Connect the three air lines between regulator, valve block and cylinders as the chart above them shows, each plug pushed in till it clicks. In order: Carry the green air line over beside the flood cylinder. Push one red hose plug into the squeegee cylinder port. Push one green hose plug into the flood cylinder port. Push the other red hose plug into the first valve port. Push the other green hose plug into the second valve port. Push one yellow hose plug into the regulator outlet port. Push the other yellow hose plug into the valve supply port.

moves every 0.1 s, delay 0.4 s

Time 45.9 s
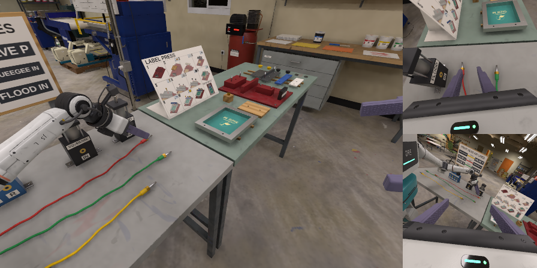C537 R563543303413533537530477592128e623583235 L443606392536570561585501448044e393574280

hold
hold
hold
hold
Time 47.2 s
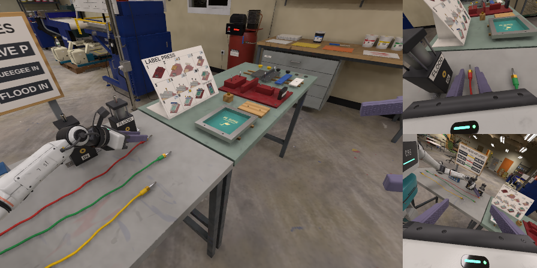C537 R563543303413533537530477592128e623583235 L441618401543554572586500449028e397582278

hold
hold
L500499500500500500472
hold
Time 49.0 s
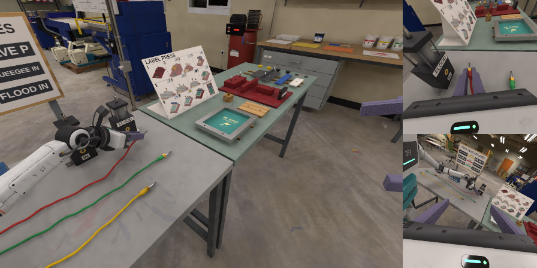C537 R563543303413533537530477592128e623583235 L439610395530554578593501463013e391581272

L488499482499481500500e505511495
L491499482500482500500e491486503
L497499486500486500500e478459513
L493500489500489500500e477447516
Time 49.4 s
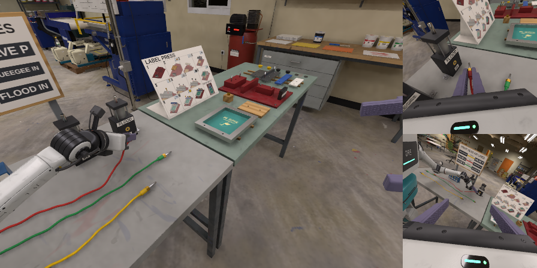C537 R563543303413533537530477592128e623583235 L433606386509554583599500489013e390586266

L490503489499490499500e484451515
L489503488498490499500e491456514
L488503484498487499500e499468514
L487501480499483500500e504481513
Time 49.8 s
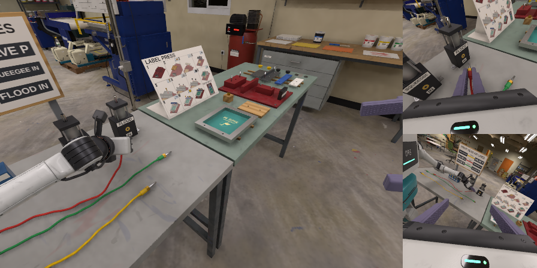C537 R563543303413533537530477592128e623583235 L431606380490553584599501512013e383573270

L488501478500482500500e508493512
L489501479500481500500
L489501479499481500500
L488501478499482500500
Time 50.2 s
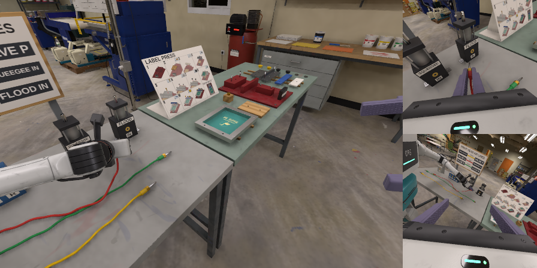C537 R563543303413533537530477592128e623583235 L425606373474554580595500531013e382558276

L487502479500482500500e512502511
L486504481500482501500e513498513
L483507488499484501500e510495511
L481511495499487500500e506495507
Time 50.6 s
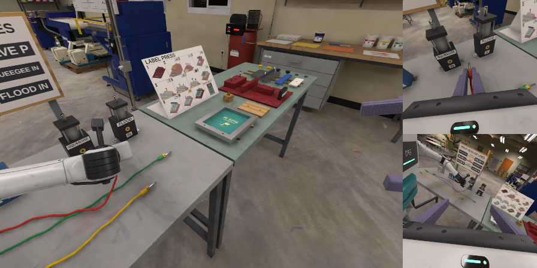C537 R563543303413533537530477592128e623583235 L420606363453554570583500556013e386560280

L487509499500492499500e504495505
L495504501e502496503
L499501501e500497501
L499500501500500500500
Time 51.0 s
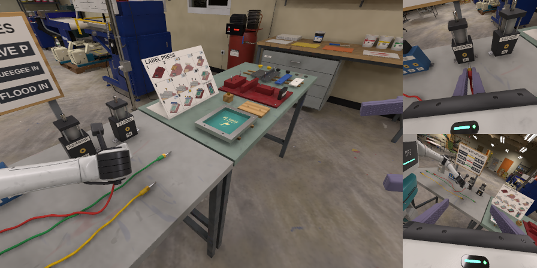C537 R563543303413533537530477592128e623583235 L412609358438554556567500574013e390558284

hold
hold
hold
L492500506e497493499
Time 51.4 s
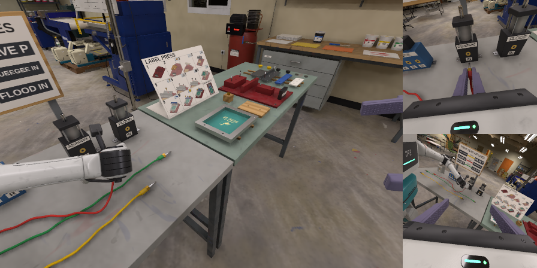C537 R563543303413533537530477592128e624583235 L411610358436554555565500576013e390557285

L484500513499500500500e496489499
L482500516499500499500e495490498
L484501514
L487500511
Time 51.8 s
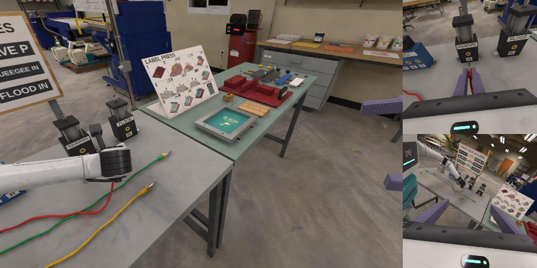C537 R563543303413533537530477592128e623583235 L410610359436554555565500576013e390556285

L489500509
L490499509
L488499510
L485501512
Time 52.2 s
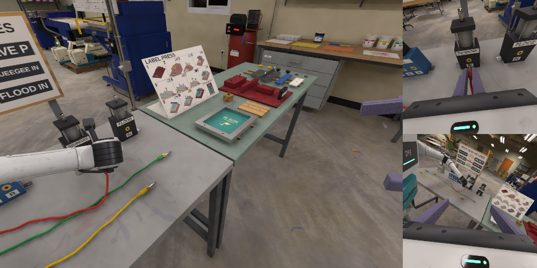C537 R563543303413533537530477592128e624583235 L403610365437555554565500576013e388553284

L484500513
L483500514
L480500517
L483500514
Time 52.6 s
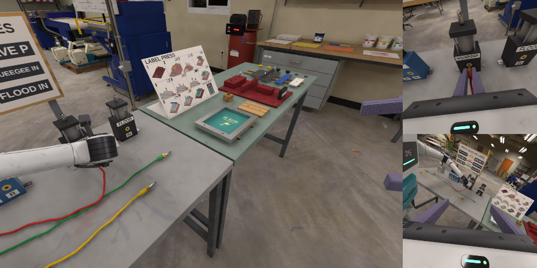C537 R563543303413533537530477592128e623583236 L398610369437556554565500576013e387553284

L489500509
L493500505
L498500501
L500500499
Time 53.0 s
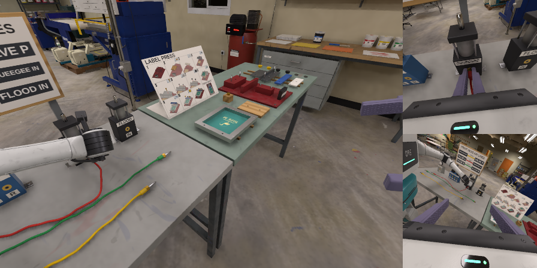C537 R563543303413532537530477592128e623583236 L395610372438557553565501576013e387553284

L501500498
hold
hold
hold
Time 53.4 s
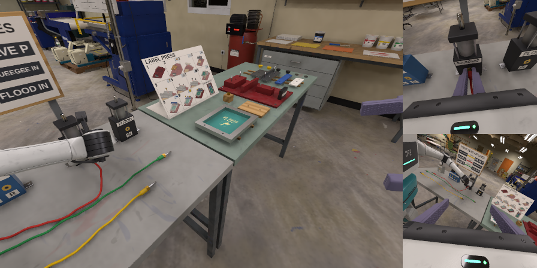C537 R563543303413533537530477592128e624583235 L396610371437556554565500576013e387553283

hold
hold
hold
hold
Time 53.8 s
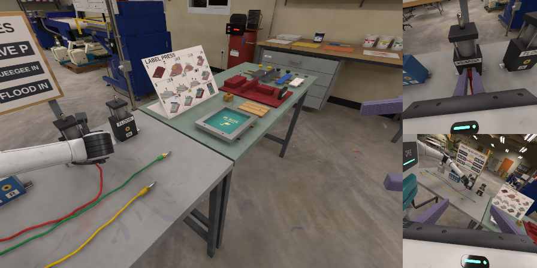C537 R563543303413533537530477592128e624583235 L396610371437555554565500576013e387553283

hold
hold
L502500498500500501515
hold
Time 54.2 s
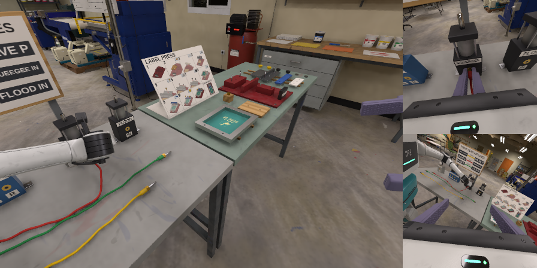C537 R563543303413533537530477592128e624583235 L396610371437555555565500576013e387553283

hold
L501500499500500500500
hold
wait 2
L508490495500502500500
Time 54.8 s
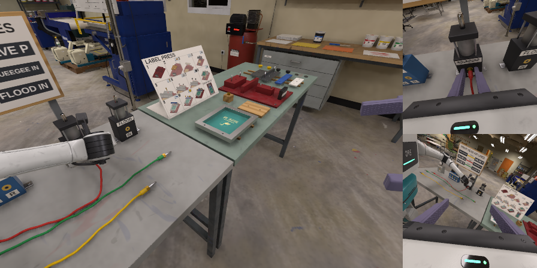C537 R563543303413533537530477592128e624583235 L396610371437555554565500576028e387553283

L515479490500505500500
L522474488500509500500
L527476490499514500503
L528483495499516500500e490488491
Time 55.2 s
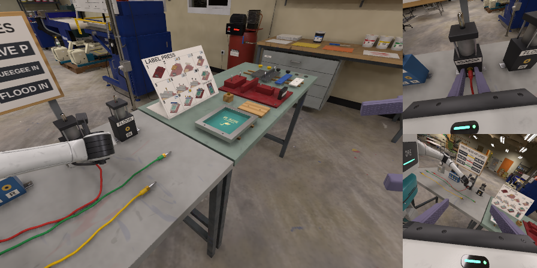C537 R563543303413533537530477592128e624583235 L397610370437555555565500576028e387552283

L526490500500517500505
L525496503500518500500
L524499504500518500506
L524501505500518500500
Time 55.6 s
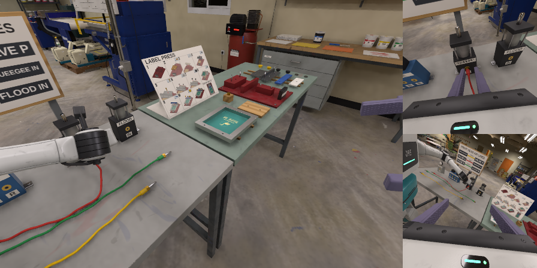C537 R563543303413533537530477592128e623583235 L407599366447556564577500563028e382548279

L523502504499518500500
L523502504499518500500
L523502505500518500503
L523503504500518499500
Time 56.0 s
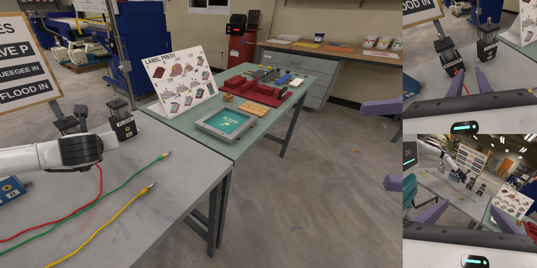C537 R563543303413533537530477592128e623583235 L418598367466555576591501540035e379547275

L522503504500518499500
L522503503500519500500
L522503503499519500504
L523504503499518500500e498494498
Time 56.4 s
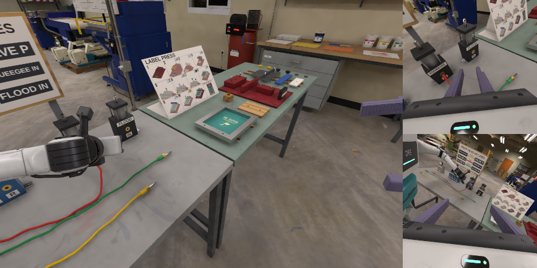C537 R563543303413533537530477592128e623583235 L428599369488556582599501514038e376547271

L523504503500518500500
L522505502500518500500
L520507501499518499500
L521507501499518499500
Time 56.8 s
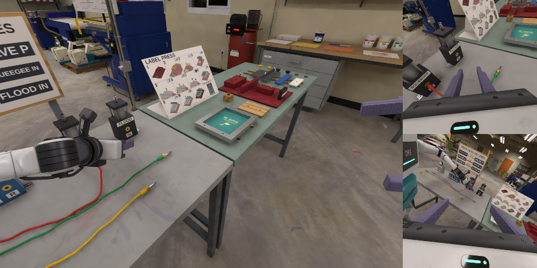C537 R563543303413533537530477592128e624583235 L438600371511557582599501486042e374546269

L521508500500518500500
L521508499500518500500
Re499500500 L520509499499518500500e512475517
L515507499499514500500e513473516
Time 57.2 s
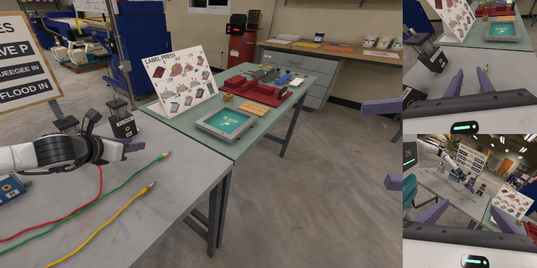C537 R563543303413533537530477592128e624583235 L448603371533557575592500460042e375544270

Re500500500 L508503502501509500500e511482512
L506505501501506500500e504502505
L505504501500506500500e497519498
L504504499499505500500e496520497
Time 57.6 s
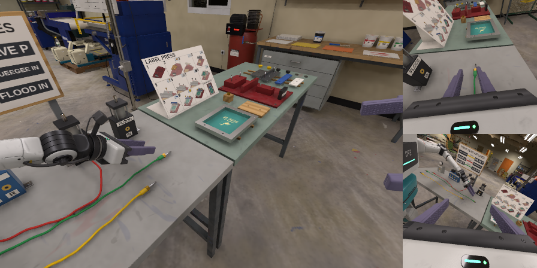C537 R563543303413533537530477592128e623583235 L456607371551558564578500437042e379536276

L503501499500503500500
hold
L500500500500501500500
hold
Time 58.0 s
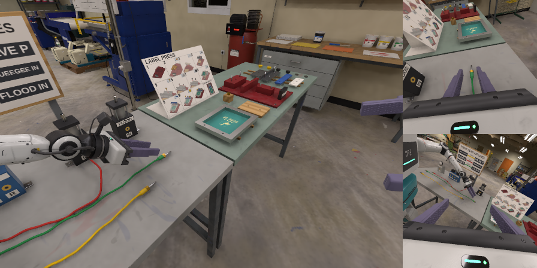C537 R563543303413533537530477592128e623583235 L459608372558557559571500430042e379540276

hold
hold
L504510504500500500484
L508519508
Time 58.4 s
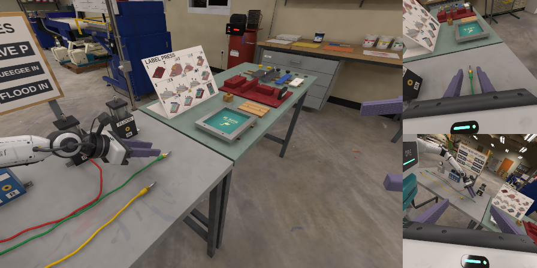C537 R563543303413533537530477592128e623583235 L459608372559557557570500428042e379542276

L508521509
L506518507
L504516504
L503514504500500500500
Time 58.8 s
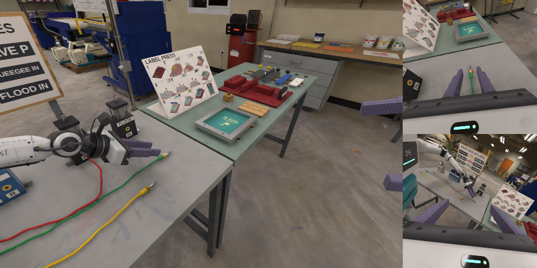C537 R563543303413533537530477592128e623583235 L461611373559557557570500428042e381544279

L502509503
L501504501
hold
hold
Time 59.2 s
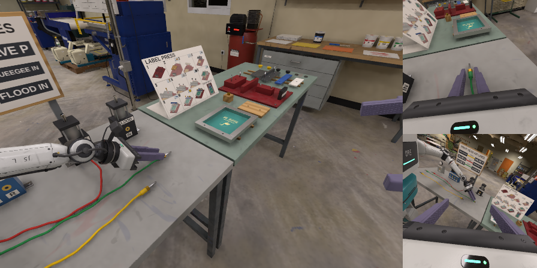C537 R563543303413533537530477592128e623583235 L463620376559557557570500428026e384550281

L500500500
L500500500500500500474
hold
hold
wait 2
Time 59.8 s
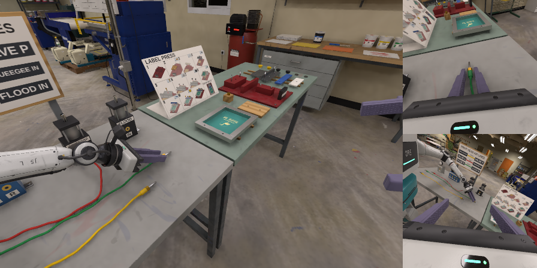C537 R563543303413533537530477592128e623583235 L464621376559557557570500428026e385550282

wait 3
L496488501500496500500
L494476502500493500500
L500479501499494500500
L498489502499494500500e525446516
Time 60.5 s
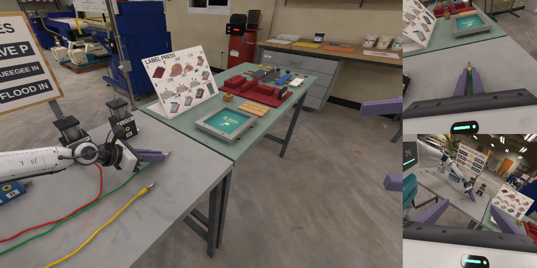C537 R563543303413533537530477592128e623583235 L464621376559557557570500428013e385550281

L492493505500492500500e522460512
L491493504500492501500e510478503
L494495503500493501500e503491500
L496495503500493500500e501497500
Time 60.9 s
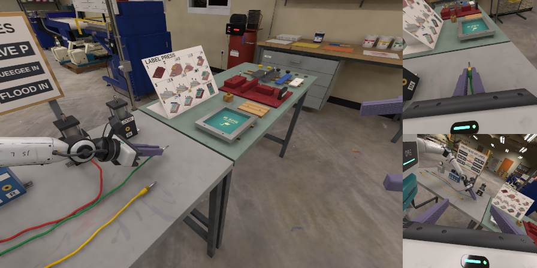C537 R563543303413533537530477592128e623583235 L463613376555557561575499434013e390530286

L495494504500489500500e504493501
L494493505500485500500e507492503
L493495506500482501500e512491506
L492495507499481500500e512494507
